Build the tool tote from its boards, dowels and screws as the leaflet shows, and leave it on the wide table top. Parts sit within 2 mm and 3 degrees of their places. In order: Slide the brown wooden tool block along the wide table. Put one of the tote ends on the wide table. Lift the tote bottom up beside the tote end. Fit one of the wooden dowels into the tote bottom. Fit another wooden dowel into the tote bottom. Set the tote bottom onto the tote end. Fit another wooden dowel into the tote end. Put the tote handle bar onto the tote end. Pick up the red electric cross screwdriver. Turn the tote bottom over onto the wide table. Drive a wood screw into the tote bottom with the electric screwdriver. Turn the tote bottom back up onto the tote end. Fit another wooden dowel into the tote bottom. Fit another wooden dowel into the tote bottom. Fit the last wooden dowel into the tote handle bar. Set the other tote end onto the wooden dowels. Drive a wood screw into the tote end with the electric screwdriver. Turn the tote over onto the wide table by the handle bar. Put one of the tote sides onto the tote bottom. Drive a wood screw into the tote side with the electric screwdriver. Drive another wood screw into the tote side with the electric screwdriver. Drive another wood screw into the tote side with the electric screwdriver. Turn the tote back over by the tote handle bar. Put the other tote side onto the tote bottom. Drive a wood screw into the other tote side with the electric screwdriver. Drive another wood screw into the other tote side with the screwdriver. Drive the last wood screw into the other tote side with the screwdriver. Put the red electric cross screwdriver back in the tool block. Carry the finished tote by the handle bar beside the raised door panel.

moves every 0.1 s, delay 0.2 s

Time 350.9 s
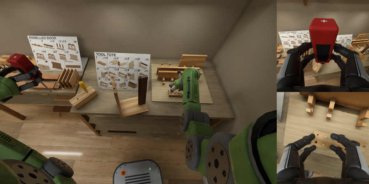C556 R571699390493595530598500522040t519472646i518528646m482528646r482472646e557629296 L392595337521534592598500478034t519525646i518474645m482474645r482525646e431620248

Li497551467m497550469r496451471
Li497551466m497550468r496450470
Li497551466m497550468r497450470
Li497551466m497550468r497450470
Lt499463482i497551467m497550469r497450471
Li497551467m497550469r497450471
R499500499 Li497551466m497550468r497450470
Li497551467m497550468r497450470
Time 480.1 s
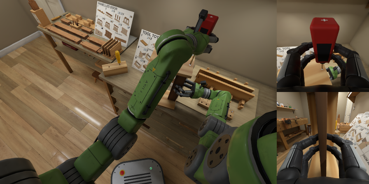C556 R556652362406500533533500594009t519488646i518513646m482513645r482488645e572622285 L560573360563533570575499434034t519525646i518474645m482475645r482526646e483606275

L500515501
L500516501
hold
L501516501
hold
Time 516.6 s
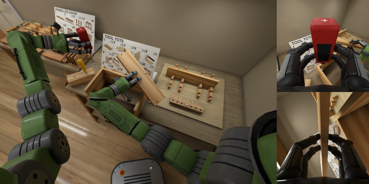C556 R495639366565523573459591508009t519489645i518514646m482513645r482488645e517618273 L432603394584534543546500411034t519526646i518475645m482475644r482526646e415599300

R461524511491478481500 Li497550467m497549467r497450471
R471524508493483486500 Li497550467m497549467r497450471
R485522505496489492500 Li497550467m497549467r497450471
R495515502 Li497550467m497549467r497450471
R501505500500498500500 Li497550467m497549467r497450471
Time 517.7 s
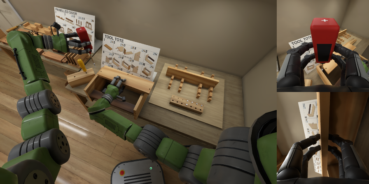C556 R474654372540517590493599484009t519489645i518514646m482513645r482488645e510620274 L432603394584534543546500411034t519526646i518475645m482475644r482526646e415599300

Li497550467m497549467r497450471
Li497550467m497549467r497450471
L502498498t500463481i497550467m497549467r497450471
R502499499 L503498498i497550467m497549467r497450471
L504498498i497550467m497549467r497450471
R502499499 L503498498i497550467m497549467r497450471
Li497550467m497549467r497450471
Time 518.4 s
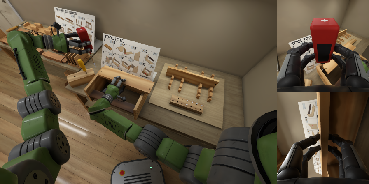C556 R475654373540517590493598484009t519489645i518514646m482513645r482488645e511620274 L433603394584534543546500411034t519525646i518475645m482475644r482526646e416599300

Li497550467m497549467r497450471
R500499499e496493503 Li497550467m497549467r497450471e500493499
R494500501501500499500 Li497550467m497549467r497450471
R488500503502500499500 Li497550467m497549467r497450471
R486502504502500498500 Li497550467m497549467r497450471
R486501505502499498500 Li497550467m497549467r496450471
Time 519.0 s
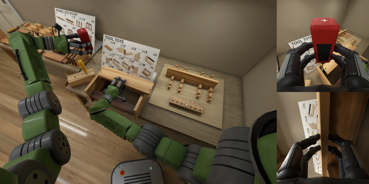C556 R474656373540517590493599485009t519489645i518514646m482513645r482488645e509620275 L433605394584534543546500411034t519525646i518475645m482475644r482526646e416600299

R492504503 Li497550467m497549467r496450471
R498505500 Li497550467m497549467r496450471
R502503499 Li497550467m497549467r496450471
Li497550467m497549467r496450471
Li497550467m497549467r496450471
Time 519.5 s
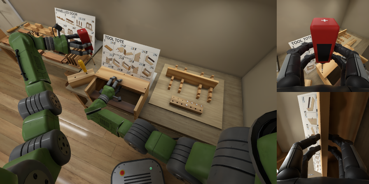C556 R468659375540514591496599487009t519489645i518514646m482513645r482488645e502618279 L433605394584534543546500411034t519525646i518475645m482475644r482526646e416600299

Li497550467m497549467r496450471
Li497550467m497549467r496450471
Li497550467m497549467r496450471
R501498498i500452461r500544466 Li497550467m497549467r496450471
Li497550467m497549467r496450471
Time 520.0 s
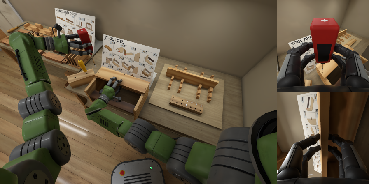C556 R468659375540514591496599487009t519489645i518514646m482513645r482488645e502618279 L433605394584534543546500411034t519525646i518475645m482475644r482526646e416600299

Li497550467m497549467r496450471
Li497550467m497549467r496450471
R501498499 Li497550467m497549467r496450471
R501497499 Li497550467m497549467r496450471
R501498499 Li497550467m497549467r496450471
R501499499500501500500 Li497550467m497549467r496450471
Li497550467m497549467r496450471
R501499499 Li497550467m497549467r496450471
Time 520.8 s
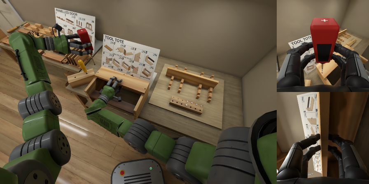C556 R468659375540514591495599487009t519489645i518513646m482513645r482488645e502618279 L433605394584534543546500411034t519525646i518475645m482475644r482526646e416600299

Li497550467m497549467r496450471
Li497550467m497549467r496450471
Li497550467m497549467r496450471
Li497550467m497549467r496450471
Li497550467m497549467r496450471
Li497550467m497549467r496450471
Li497550467m497549467r496450471
R502497498 Li497550467m497549467r496450471
Li497550467m497549467r496450471
Li497550467m497549467r496450471
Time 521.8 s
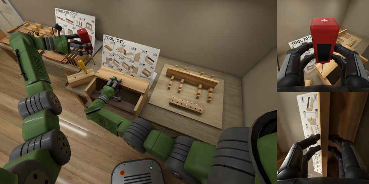C556 R468659376541514590495599487009t519489645i518513646m482513645r482488645e501618280 L433605394584534543546500411034t519525646i518475645m482475644r482526646e416600299

R502500499501499500500 Li497550467m497549467r496450471
Li497550467m497549467r496450471
Li497550467m497549467r496450471
R501498499500500500500 Li497550467m497549467r496450471
Li497550467m497549467r496450471
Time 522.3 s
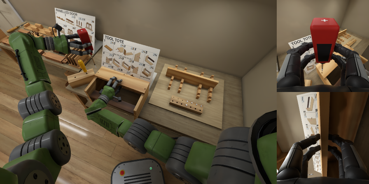C556 R468659376540513591495599487009t519489645i518513646m482513645r482488645e502618280 L433605394584534543546500411034t519525646i518475645m482475644r482526646e416600299

Li497550467m497549467r496450471
Li497550467m497549467r496450471
Li497550467m497549467r496450471
Li497550467m497549467r496450471
Li497550467m497549467r496450471
L501500498i497550467m497549467r496450471
L501509499i497550467m497549467r496450471
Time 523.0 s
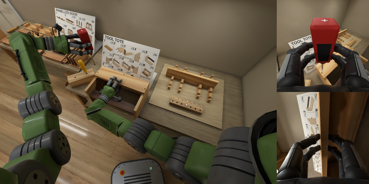C556 R468659376540514591495599487009t519489645i518513646m482513645r482488645e501618280 L433605394584534543546500411034t519525646i518475645m482475644r482526646e416600299

L501518500500499499500i497550467m497549467r496450471
L502519500i497550467m497549467r496450471
L501514499i497550467m497549467r496450471
L501511498i497550467m497549467r496450471
L501509498i497550467m497549467r496450471
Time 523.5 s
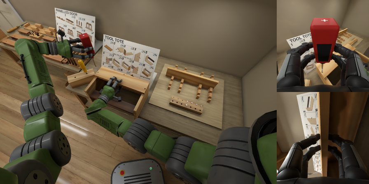C556 R468659376540514591495599487009t519489645i518513646m482513645r482488645e502618280 L433612394584533544546499411034t519525646i518475645m482475644r482526646e416602299

Rt499532479i500452460 L502508498i497550467m497549467r496450471
L502507498i497550467m497549467r496450471
L502506498i497550467m497549467r496450471
L501504498i497550467m497549467r496450471
Li497550467m497549467r496450471
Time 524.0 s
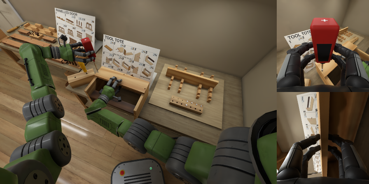C556 R468659376540514591495599487009t518489645i518513645m482513645r482488645e501618280 L433618394584533544547499411034t519525646i518475645m482475644r482526646e417604298

L501499499i497550468m497549468r496450471
Li497550468m497549468r496450471
Li497550467m497549467r496450471
Li497550467m497549467r496450471
Li497550467m497549467r496450471
Li497550468m497549468r496450471
L501499498i497550468m497549468r496450471
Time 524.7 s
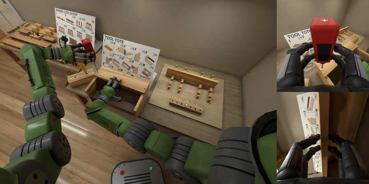C556 R468659376540514591495599487009t518488645i518513645m482513645r482488645e501618280 L433619394584533544547499411034t520525646i518475645m482475644r482526646e417604298

R502500499 L501501498i497550468m497549468r496450471
R502501499 L501504498i497550467m497549467r496450471
R501501499 L502506498i497550468m497549468r496450471
R501502499 L502508499i497550468m497549468r496450471
R501503499 Li497550468m497549468r496450471
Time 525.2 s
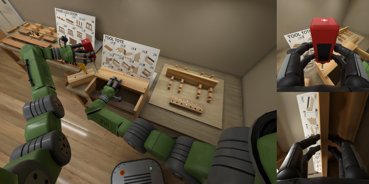C556 R468659376540513591495599487009t518488645i518513645m482513645r482488645e501618280 L433619394584533544547500411034t520525646i518475645m482475644r482526646e417605299

R501504499 L501509499i497550467m497549468r496450471
Li497550467m497549468r496449471
Li497550467m497549468r496449471
L502509500i497550468m497549468r496449471
Rt501533480i500453462r500545466 Li497550468m497549468r496449471
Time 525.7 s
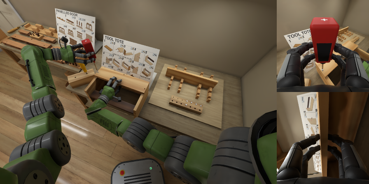C556 R467660377540513591495599488009t518488646i518513645m482513645r482488645e500618282 L432619395583533544547500412034t520525646i518475645m482476644r482526646e416605300

L502509499i497550467m497549468r496450471
Li497550467m497549468r496449471
Li497550467m497549468r496449471
Li497550467m497549468r497449470
Li497550467m497549468r497449471
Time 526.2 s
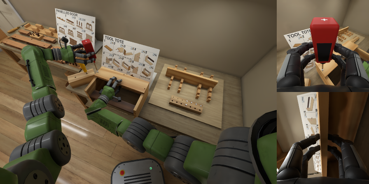C556 R467660377540513591495599488009t519488646i518513645m482513645r482488645e500618282 L432619395583533544547500412034t520525646i518475645m482476644r482526646e416605300

Li497550467m497549468r497450471
Li497550467m497549468r497449471
Li497550467m497549468r497449470
Li497550467m497549468r497449470
Li497550467m497549468r497449470
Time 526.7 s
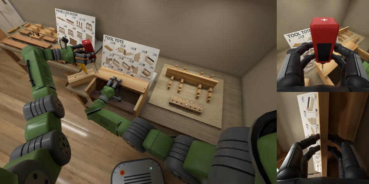C556 R467660377540513591496599488009t519488646i518513645m482513645r482488645e500618282 L432620395583533544547500412034t520525646i518475645m482476644r482526646e416605300

Li497550467m497549468r497450471
L501507499i497550467m497549468r497449470
Li497550467m497549468r497449470
Li497550467m497549468r497449470
L502508499i497550467m497549468r497449470
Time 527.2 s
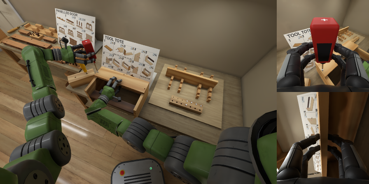C556 R467660377540513591496599488009t519488646i518513645m482513645r482488645e500618282 L432620395583533544547500412034t520525646i518475645m482476644r482526646e416605300

Li497550467m497549468r497449470
Li497550468m497549469r497449471
Li497550468m497549469r497449471
L502508500i497550467m497549468r497449470
Li497550467m497549468r497449470
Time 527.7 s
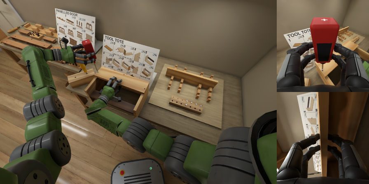C556 R467660377540513591496599488009t519488646i518513645m482513645r482488645e500618282 L432620395583533544547500412034t520525646i518475645m482476644r482526646e416605300

L502508499i497550468m497548469r497449471
Li497550468m497548469r497449471
L501508499i497550468m497548469r497449471
L501509499i497550468m497548469r497449471
Li497550468m497548469r497449471
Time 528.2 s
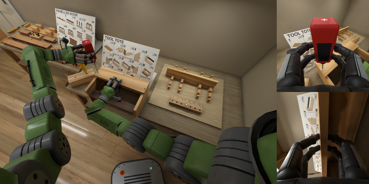C556 R467660377540513591496599488009t519488646i518513645m482513645r482488645e500618282 L432620395583533544547500412034t520525646i518475645m482476644r482526646e416605300

L502509499i497550468m497548469r497449471
Li497550468m497548469r497449471
Li497550468m497548469r497449471
Rt499533479m500455466r500546465 L502509499i497550468m497548469r497449471
Li497550468m497548469r497449471
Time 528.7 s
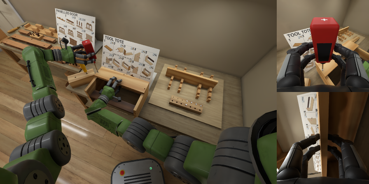C556 R467660377540513591496599488009t519488646i518513645m482513645r482488645e500618282 L432621395583533545547500412034t520525646i518475645m482476644r482526646e416605300

L502509499i497550467m497548469r497449470
Lt499462481i497550467m497548469r497449470
L502510499i497550467m497548469r497449470
Li497550467m497548469r497449470
Li497550467m497548469r497449470
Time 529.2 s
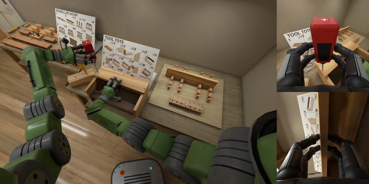C556 R467660377540513591495599488009t518488646i518513645m482513645r482488645e500618282 L432621395583533545547500412034t520525646i518475645m482476644r482526646e416605300

Li497550468m497548469r497449470
L502510499i497550468m497548469r497449470
Li497550468m497548469r497449470
Li497550468m497548469r497449470
L502510499i497550468m497548469r497449470
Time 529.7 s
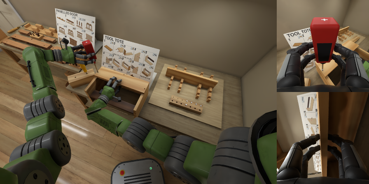C556 R467660377540513591495599488009t518488646i518513645m482513645r482488645e500618282 L432621395583533545547500412034t520525646i518475645m482476644r482526646e416605300

Li497550468m497548469r497449470
L502510499i497550468m497548469r497449470
Li497550468m497548469r497449470
L501511499i497550468m497548470r497449471
Li497550468m497548470r497449471
